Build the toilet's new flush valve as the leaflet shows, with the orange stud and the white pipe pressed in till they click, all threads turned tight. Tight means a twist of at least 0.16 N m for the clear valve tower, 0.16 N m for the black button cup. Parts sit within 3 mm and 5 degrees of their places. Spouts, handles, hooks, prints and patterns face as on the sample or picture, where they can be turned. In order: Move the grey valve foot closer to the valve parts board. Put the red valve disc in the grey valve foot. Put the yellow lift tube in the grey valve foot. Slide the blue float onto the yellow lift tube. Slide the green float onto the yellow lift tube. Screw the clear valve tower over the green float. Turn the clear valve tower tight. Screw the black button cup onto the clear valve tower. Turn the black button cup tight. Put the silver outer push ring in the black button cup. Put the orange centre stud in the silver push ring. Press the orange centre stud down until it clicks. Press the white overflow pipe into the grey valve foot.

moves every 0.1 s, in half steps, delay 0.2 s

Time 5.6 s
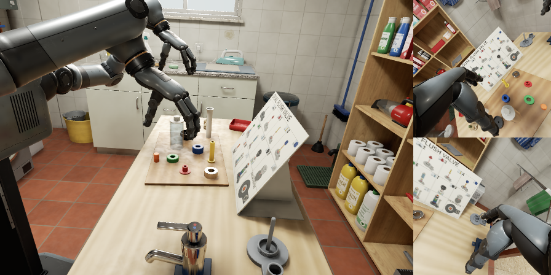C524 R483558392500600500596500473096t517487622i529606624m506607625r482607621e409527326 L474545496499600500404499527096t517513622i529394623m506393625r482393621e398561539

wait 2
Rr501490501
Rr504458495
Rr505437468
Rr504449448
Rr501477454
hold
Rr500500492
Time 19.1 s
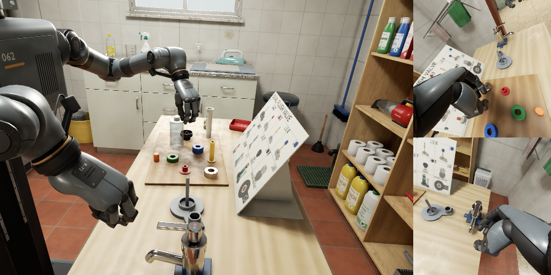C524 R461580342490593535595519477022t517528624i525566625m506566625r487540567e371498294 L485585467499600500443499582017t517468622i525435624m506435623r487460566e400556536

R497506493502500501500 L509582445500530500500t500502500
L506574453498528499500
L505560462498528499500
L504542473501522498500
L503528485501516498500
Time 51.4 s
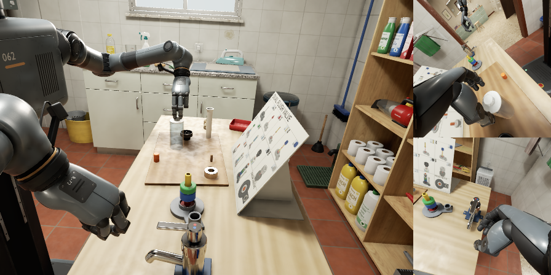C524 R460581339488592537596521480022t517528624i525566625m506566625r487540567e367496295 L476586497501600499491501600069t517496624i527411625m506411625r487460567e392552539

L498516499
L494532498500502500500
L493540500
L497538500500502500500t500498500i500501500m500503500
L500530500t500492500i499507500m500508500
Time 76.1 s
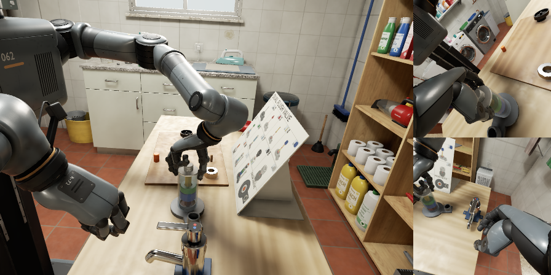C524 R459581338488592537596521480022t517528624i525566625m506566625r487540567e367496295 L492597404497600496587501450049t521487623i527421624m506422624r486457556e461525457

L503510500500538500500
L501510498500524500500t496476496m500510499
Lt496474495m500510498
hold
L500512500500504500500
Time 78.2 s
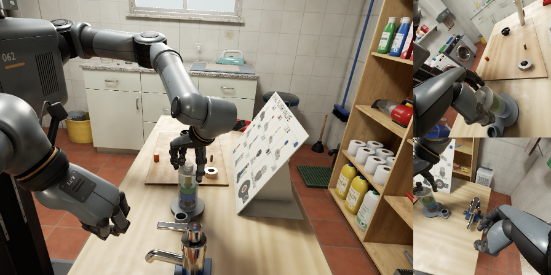C524 R460581339488592537596521480022t517528624i525566625m506566625r487540567e367496295 L492594404497600498568500426067t517495624i527411624m506411624r487460565e461524454

L496450568500448500500e507462591
L494478594500446500500
L492500607500444503500
L491510609500444503500e479490620
L492514605502444501500e471488610
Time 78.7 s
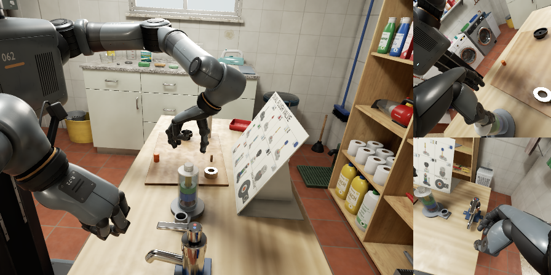C524 R460581339488592537596521480022t517528624i525566625m506566625r487540567e367496295 L491583421499600497593500463067t517495624i527412624m506412625r487460566e462515473

L491516602502444501500e463492604
L492518605502444501500e456498599
L492520605500444500500e451500593
L493522603499446502500e446494582
L493524603500446503500
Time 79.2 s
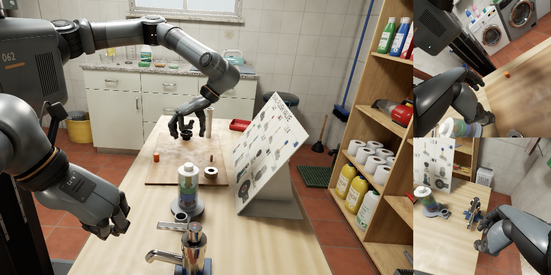C524 R460581339488592537596521480022t517528624i525566625m506566625r487540567e367496295 L489587450500600498599500517067t517495624i527412624m506412625r487460566e454513504

L491526602502444501500
L491526602502444501500
L492526600500446500500
L494528601500446500500e443492543
L494530601500446500500
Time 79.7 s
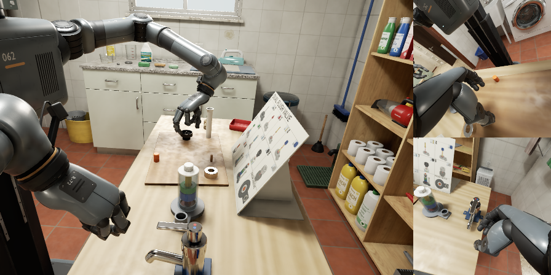C524 R460581339488592537596521480022t517528624i525566625m506566625r487540567e367496295 L487594478500600499576501565067t517495624i527412624m506412625r487460566e437512524

L492530600502446501500
L491534599502444501500
L492534597500446500500
L492530583500450500500
L495526563500454500500
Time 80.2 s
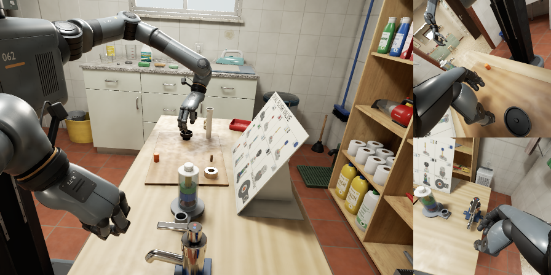C524 R460581339488592537596521480022t517528624i525566625m506566625r487540567e367496295 L485603505500600499533501595067t517495624i527412624m506412625r487460566e422512534

L498520540500462500500
L498514523500474500500
L497508510500486500500
L500504503500492500500
hold
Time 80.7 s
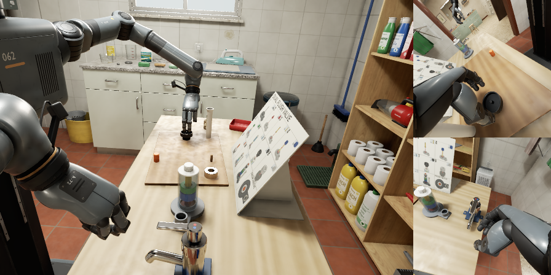C524 R460581339488592537596521480022t517528624i525566625m506566625r487540567e367496295 L484609518500600499498501600067t517495624i527412624m506412625r487460566e416512538

hold
hold
L496510499
L491524499500502500500
L493530500e512508496
L497530500501502498500t500498500i500504500m500503500e513506495
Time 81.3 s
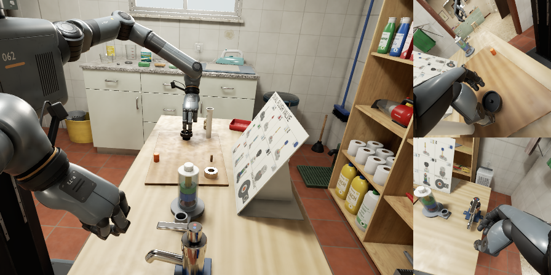C524 R460581339488592537596521480022t517528624i525566625m506566625r487540567e367496295 L484610518500600499496501600067t517495624i527412624m506412625r487460566e415512538

L501524498501502498500t500492500i499509500m500508500
L500516500t499489500i499511500m500512500
Lt499489500i499505500m500505500
Lt500502500i500501500m500505500
Lt501488498i500506499m500506498r500500499
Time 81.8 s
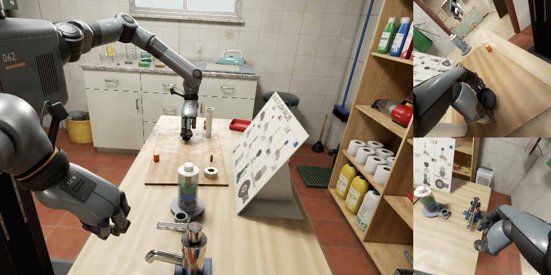C524 R460581339488592537596521480022t517528624i525566625m506566625r487540567e367497295 L483617518500600499497501600053t517489624i527420625m506419625r487460566e418515537

Lt503473495i499514498m500514496r500500497
Lt504460489i499519496m500518494
L503488500500492500500t503462490r500500497
L509472494500484500500t504461489i498521496m500521494r500500497
L530458475500476500500t504462489m500520494r500500497
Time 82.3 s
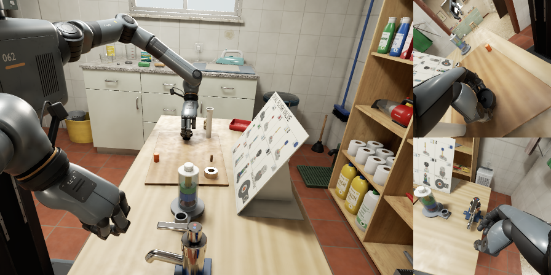C524 R460581339488592537596521480022t517528624i525566625m506566625r487540567e367497295 L483617518500600499497501600048t517486623i526422624m506422624r487460564e418515537

L546452452500468500500t504465491i499519497m500518495r500500497
L548450429500464500500t504470493i499515497m500515496r500500497
L540452413500464500500t503476495i499513498m500513497
L530456403501464498500t503480497i499510499m500511498r500499498
L522458403500462497500t502483498i499509499m500509498e495476497
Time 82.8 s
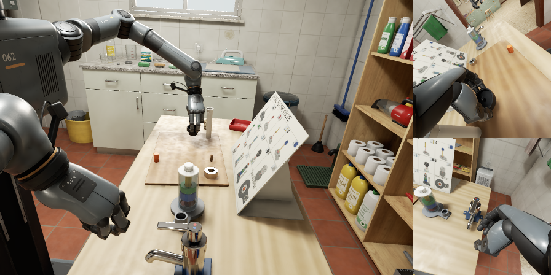C524 R460581339488592537596521480022t517528624i525566625m506566625r487540567e367497295 L492607509500600500473500596047t516486624i526423625m506422624r487460560e415510537

L520460403498462499500t502484498i499508499r500499499
L518462402498464499500t502483498i499509499r500499499
L514466404498466499500t502478496i499511498m500511497r500499499
L510466407498466499500t503471494i499514497m500514496r500499499
L508468405500466500500t503469493i499515497m500515496
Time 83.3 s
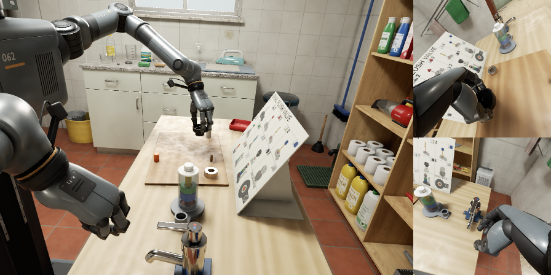C524 R460581339488592537596521480022t517528624i525566625m506566625r487540567e367496295 L498595483500600501442499581048t517487624i526423625m506422625r487458557e415505536

L508468403498464499500t503468493i499516497
L506468401498462499500m500515496
L507468397498462499500t503470493i499515497e559506469
L505470396498462499500t503471494i499514498m500514497
L504470395498462499500t503473495i499513498m500513497
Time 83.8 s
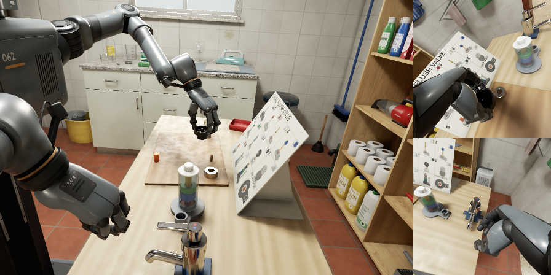C524 R460581339488592537596521480022t517528624i525566625m506566625r487540567e367496295 L500587456500600501419499558048t517487624i526423625m506422624r486457556e424506532

L498474393500462500500t502475495
L495474393500462500500t502476496i499512498m500512497e578500421
L489478394498462499500t502477496e573496412
L482484394498462499500t502478496m500511497e567498398
L476492407499464502500i499511498
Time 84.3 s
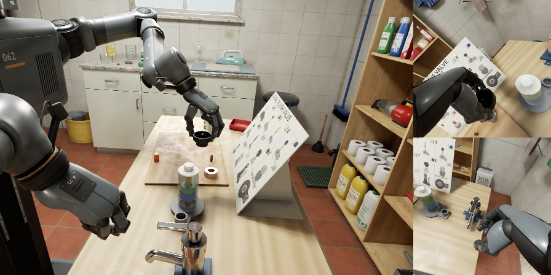C524 R460581339488592537596521480022t517528624i525566625m506566625r487540567e367496295 L501579427500600502403499526048t517487624i526423625m506422625r486457556e444507516

L471502428499466502500
L470508452500472500500t502476496i499512498m500512497
L476510475500480500500t503474495i499513498m500513497
L486508492500486500500t503473495i499514498
L494504501500492500500
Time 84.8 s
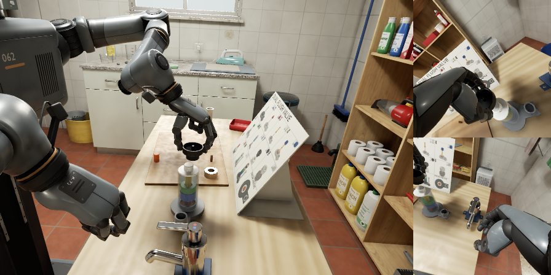C524 R460581338488592537596521480022t517528624i525566625m506566625r487540567e367496295 L494578405499600501400499493048t517487623i526423625m506422625r486457556e458508492

L497502500t502474495
hold
L500500500500500500500
Lt503475496i499513498
hold
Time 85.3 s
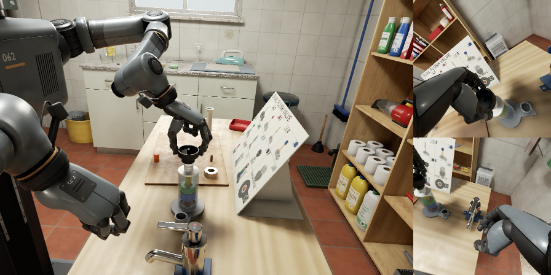C524 R460581339488592537596521480022t517528624i525566625m506566625r487540567e367496295 L492579404499600501401499486048t517487623i526423625m506422625r486457556e459509489

L502504501
L500512503498500499500
L500518503t502476496i499512498m500512497
L500520503498500499500
L500522503e501504498
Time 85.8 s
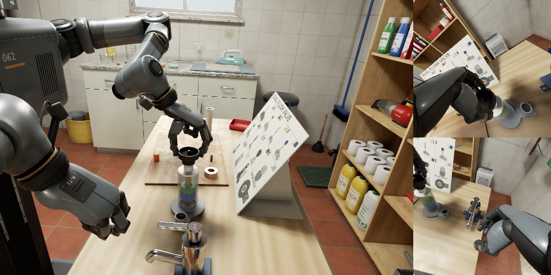C524 R460581339488592537596521480022t517528624i525566625m506566625r487540567e367496295 L492581404500600500401500486048t517487624i526423625m506422625r486457556e459510489

L500524500t502475495i499513498
L500518500
hold
Lt503472495m500513497
L500510500
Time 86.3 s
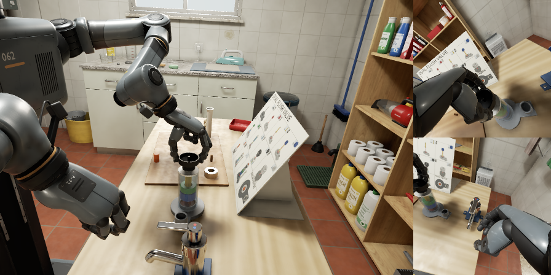C524 R459581339488592537596521480022t517528624i525566625m506566625r487540567e367496295 L492585404501600500401501486048t517487623i526423625m506422625r486457556e459512489

hold
L500510500502510501500
L500510500502524501500t503474495
L500510500502548501500
L498510499502576501500e479492554
L498510499502594501500e473490562
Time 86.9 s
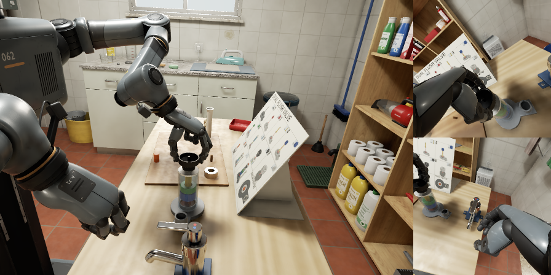C524 R459581339488592537596521480022t517528624i525566625m506566625r487540567e367496295 L492585404501600500400501494048t516487623i526423625m506422625r486457556e459512491

L497510500499600502500e472486554
L497510500499594502500e477478535
L497512500502582501500e487470511
L497512500502576501500e493448485
L499510502499566502500
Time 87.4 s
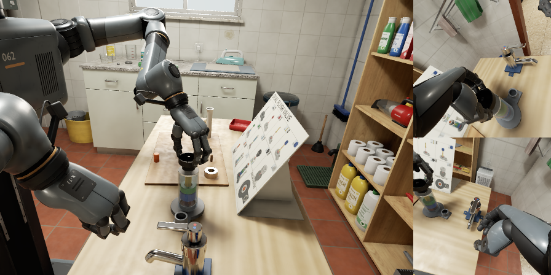C524 R459581339488592537596521480022t517528624i525566625m506566625r487540567e367496295 L492585404500600500427500569048t516487623i526423625m506422625r486457556e452507504

L500510500500554500500
L500510500502550501500e510512490
L500510500502550501500e515560510
L500512503502562501500t503474496i499512498m500511497e519592511
L499512502502576501500e522594493
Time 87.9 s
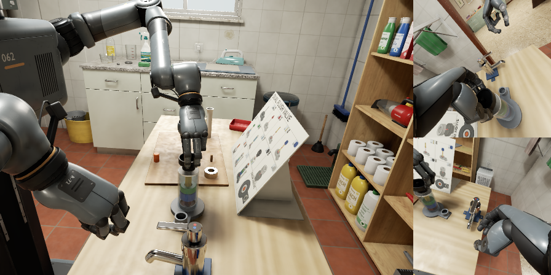C524 R459581339488592537596521480022t517528624i525566625m506566625r487540567e367496295 L492585404501600500478500597048t517487623i526424625m506423625r486457556e452498500

L499510502502588501500e527578465
L499510502502596501500t502473495e529560442
L499512502502598501500e530540423
L500510503502600501500t502471494i499513497m500512497e524528411
L500510503503600502500e521522402
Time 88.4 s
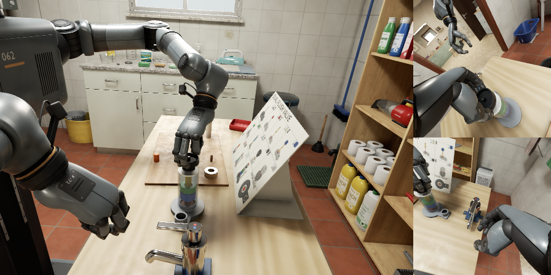C524 R459581339488592537596521480022t517528624i525566625m506566625r487540567e367496295 L492585404501600500549500587048t518487623i526423625m506423624r486457556e458518495

L502512501503600502500t502471494i499514498m500513497e514512402
L502510501503600500500t501485499i500507500m500507499e507502404
L502510501503600500500t500501500i500500501m500501500e500500414
L502508501502582501500i500499500m500499500e496502436
L502502501502554501500t500501500i500499500m500498500
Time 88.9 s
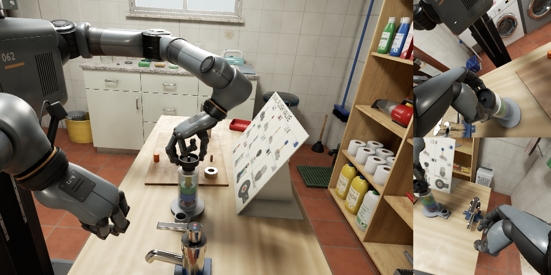C524 R459581339488592537596521480022t517528624i525566625m506566625r487540567e367496295 L492585404500600499599500513048t518487623i526423624m506423624r486457556e463522471

L502498501501528498500t500501500i500498500m500498500
L500498500501512498500t500502500i500498500m500498500
L499498502t499506500i501492500m500492500r500501504
Lt499504500r500502506
Li500495500m500495500r500502507
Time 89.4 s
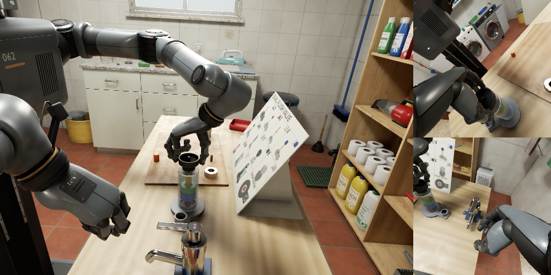C524 R460581339488592537596521480022t517528624i525566625m506566625r487540567e367496295 L492586404500600500595500469054t518490624i527420625m506420625r486457556e462522461

Lr500501505
L500498500500490500500r500500504
L502498501500476500500r500500503
L503498502499452502500
L500500503497422500500t500499500e504498560
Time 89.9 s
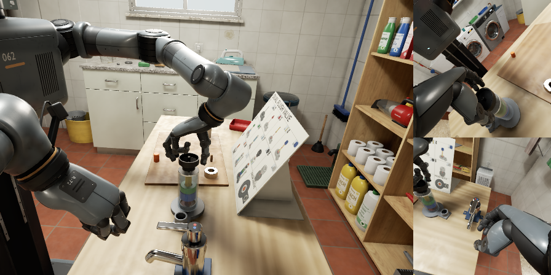C524 R460581339488592537596521480022t517528624i525566625m506566625r487540567e367496295 L492585404500600500596500471065t517494624i527413625m506413625r487460565e462522461

L499500502498404499500
L499498502500398500500e496488593
L499498502497398500500
L497498500497398500500e477476601
L497500500497398500500
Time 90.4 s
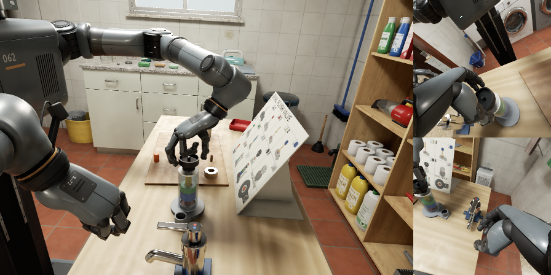C524 R460581339488592537596521480022t517528624i525566625m506566625r487540567e367496295 L492585405500600501591499542064t517494623i527413625m506413625r487460567e462521478

L497500500497398500500e469454578
L497500500497406500500
L498500499498418499500
L498500499498428499500e479430512
L498498499498438499500e481418492
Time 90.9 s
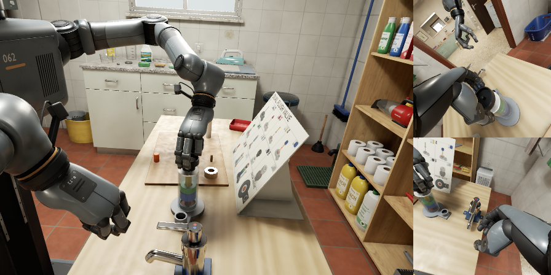C524 R460581339488592537596521480022t517528624i525566625m506566625r487540567e367497295 L492585405500600501519499598064t517494623i527413625m506413625r487460567e455511500

L498498499498448499500
L497500498498454499500e489456487
L496500499497456500500
L497502500499450502500
L502502501500432500500e508548520
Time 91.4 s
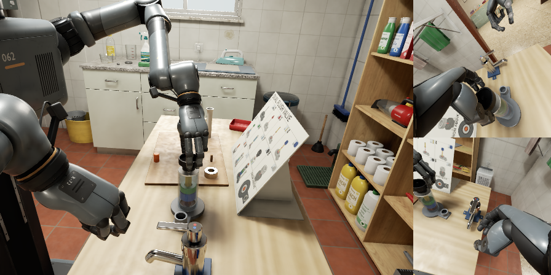C524 R460581339488592537596521480022t517528624i525566625m506566625r487540567e367496295 L492585405500600501463499593064t517494623i527413625m506413625r487460567e451494499

L503498500498416499500
L502498497498406499500e521530478
L501500496498400499500
L500500497498398499500e530510430
L501500498500398500500
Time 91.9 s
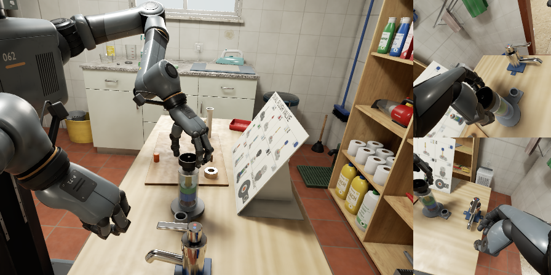C524 R460581339488592537596521480022t517528624i525566625m506566625r487540567e367496295 L492586405499600500413499549064t517494623i527413625m506413625r487460567e453503500

L501498498500398500500e525508413
L500500500500396503500
L500500500500398503500e515520413
L498502499502402501500t500497500i500502500m500502500
L498500499502426501500t500492500i499507500m500508500
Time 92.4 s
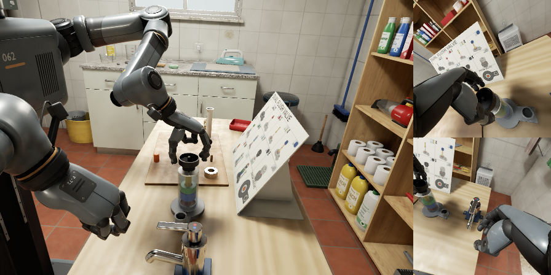C524 R460581339488592537596521480022t517528624i525566625m506566625r487540567e367496295 L492585405500600499411500455064t517494623i527413625m506413625r487460567e460507480

L498500499502458501500t500494500e499498463
L499500502502482501500t500491500i500504500m500504500r500500499
L497498500500494500500t501478497i499510499m500509498r500500497
Lt503464491i499516497m500516495
L500500500t503463490i499519497m500518495r500500497
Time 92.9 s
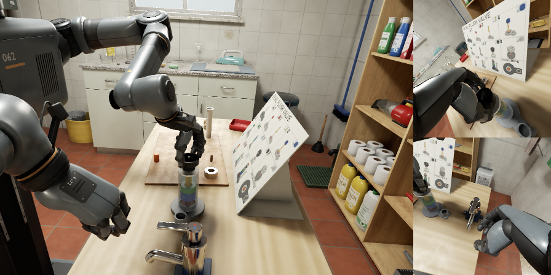C524 R460581339488592537596521480022t517528624i525566625m506566625r487540567e367496295 L492585404500600500449500414052t517487624i527419625m506419625r487460566e462510467

L502500501499502502500t503462488i498521496m500521494r500500497
L499504502500516500500i498521496r500500497
L499508502500532500500t504464489i498520496m500519495r500500497
L499508502500560500500t504468491i499518497m500518496r500500497e496480537
L499508502502588501500t503472493i499515498m500515497
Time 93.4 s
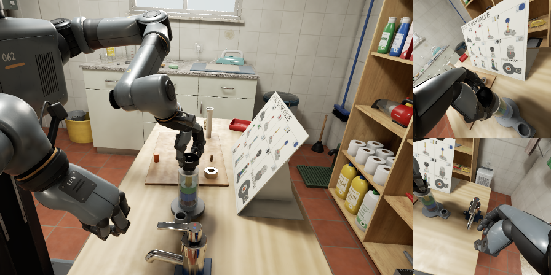C524 R460581339488592537596521480022t517528624i525566625m506566625r487540567e367496295 L492585404500600500445500416047t516483624i527420625m506420624r487460561e462509468

L499508502502602501500t503475494i499513498m500513497r500499498
L499508502500604500500t503478496m500512498r500499498e483484586
L499508502500604500500t503479496i499512499e477486587
L499508502500604500500t503478496r500499499e474492582
L499508502500604500500e471494575
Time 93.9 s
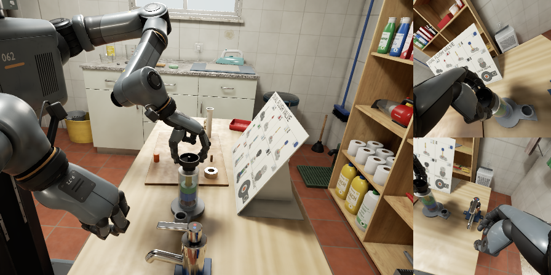C524 R459581339488592537596521480022t517528624i525566625m506566625r487540567e367496295 L492586405500600500402500479048t516484623i527421624m506420624r487459558e459504484

L499508502502604501500t502474495i499513498m500513497r500499499e473492559
L497508500502598501500t503470493i499515497m500515496e477482535
L497510500499594502500t503469492i499516497e484460506
L497508500499576502500m500516496
L497508500500552500500
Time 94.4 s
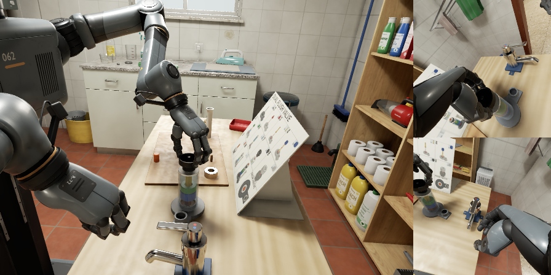C524 R459581339488592537596521480022t517528624i525566625m506566625r487540567e367496295 L492586405500600501426499568047t517485623i526421625m506421624r486458556e452500501

L498508499500536500500e497452456
L500506500500530500500e500472466
L500506500500530500500t503471493i499514498m500514496
L500508500502532501500t503472494m500513497
L500508500502534501500t503474495i499512499
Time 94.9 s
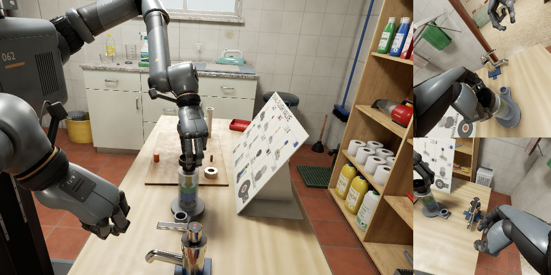C524 R459581339488592537596521480022t517528624i525566625m506566625r487540567e367496295 L492586405500600500467500594047t517485623i526421624m506421624r486457556e450487493

L500508500502548501500m500512498
L499506502502566501500t503475495
L499508502502576501500
L500508500502588501500m500512497
L500506500502600501500t502474495i499513498m500513497e533560433
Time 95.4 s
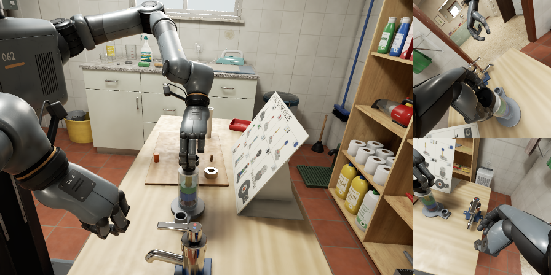C524 R459581339488592537596521480022t517528624i525566625m506566625r487540567e367496295 L492586405501600501509499600048t517485623i527421625m506421624r486457556e454505499

L500508500500604503500
L500508500502604501500e525532403
L500506500503604500500e517518397
L500508500503604500500t501482497i499509499m500508498
L500508500503602500500t500496500i500502500m500502500
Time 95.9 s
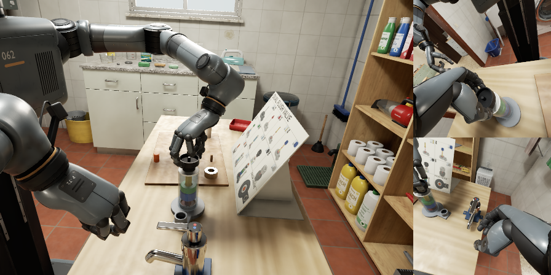C524 R460581339488592537596521480022t517528624i525566625m506566625r487540567e367496295 L492586405500600499584500554048t517485623i526421625m506421624r486457556e462519482

L501506498503594500500t500501500i500499500m500499500e498504420
L501500498503566500500t500501500i500498500m500498500
L500496500502536501500t500501500i500498500m500498500
L500496500500516500500t500502500i500498500m500498500
Lt500507500i501494500m500493500r500501503
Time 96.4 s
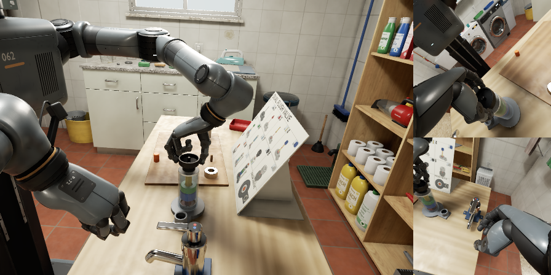C524 R459581339488592537596521480022t517528624i525566625m506566625r487540567e367496295 L492586404500600500596500473051t518487624i527419625m506420624r486457556e462521461

Li501494500m500492500r500502506
Li500496500m500495500r500502508
L500500500500494500500t499501500i500499500m500499500
L502502501500480500500m500501500r500500504
L500502503500460500500r500500503
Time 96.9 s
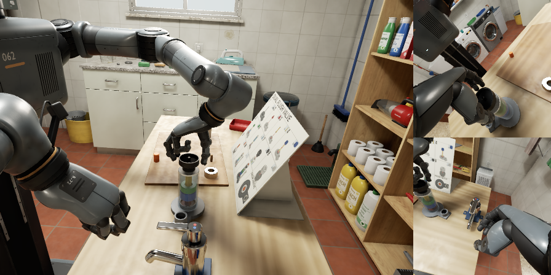C524 R460581339488592537596521480022t517528624i525566625m506566625r487540567e367496295 L492585405500600500594500466065t517494624i527413625m506412624r487460562e462521460

Re502500501 L500500503500430500500m500501500e504494550
L500500503500408500500
Re500502500 L499500504497398500500e498488592
L498500503497396500500
L499498502497398500500e481474599
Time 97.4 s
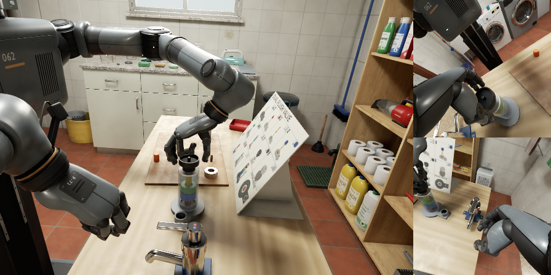C524 R460581339488592537596521480022t517528624i525566625m506566625r487540567e367496295 L493586405500600501599499516065t517494624i527413625m506413624r487460567e463520470

L497498500497398500500
L497498500497396500500
L498498499497402500500e469444564
L498500499498416499500
L500500500498428499500
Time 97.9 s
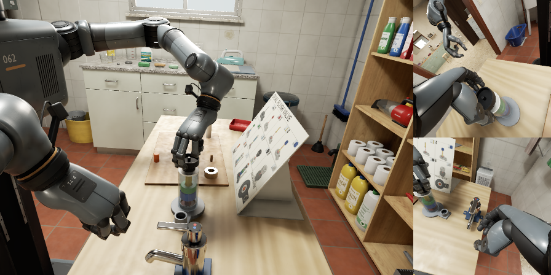C524 R460581339488592537596521480022t517528624i525566625m506566625r487540567e367497295 L492586405500600501542499591065t517494624i527413625m506413624r487460567e457513495

L498502499498436499500e479420492
L498500499498448499500
L498498499497460500500
L497498500499464502500
L497500500499464502500
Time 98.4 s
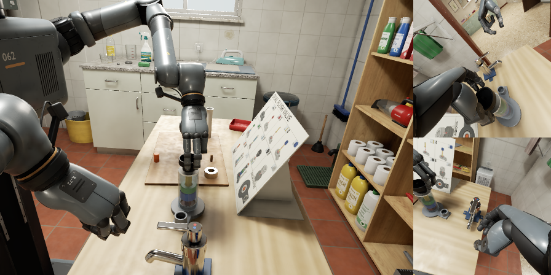C524 R460581339488592537596521480022t517528624i525566625m506566625r487540567e367496295 L492586405500600501476499597065t517494624i527413625m506413624r487460567e451493497

L499502502500464500500
L500502503500450500500
L503500500498424499500e511556523
L502498497498406499500
L501496496498400499500e524524463
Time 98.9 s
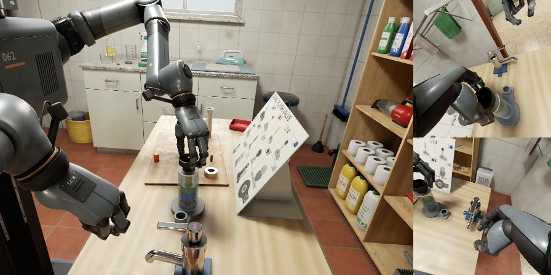C524 R460581339488592537596521480022t517528624i525566625m506566625r487540567e367496295 L492586405499600501442499581065t517494624i527413625m506413624r487460567e451496500

L501498496498398499500
L500500497500396500500e530508420
L500502500500396500500
L501500498500398500500e522510410
L498502499500398503500
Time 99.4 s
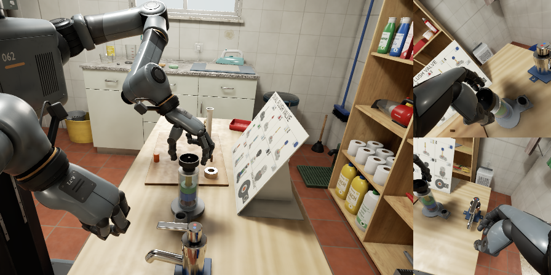C524 R460581339488592537596521480022t517528624i525566625m506566625r487540567e367496295 L492586405500600499400500501065t517494624i527413625m506413624r487460567e457503490

L498500499500396503500e512522418
L498502499502412501500t500495500i500505500m500505500
L498500499502442501500t500489500i499511500m500511500
L498500499500470503500t500496500i500502500m500502500
Lt501484499i499507500m500507499r500500498
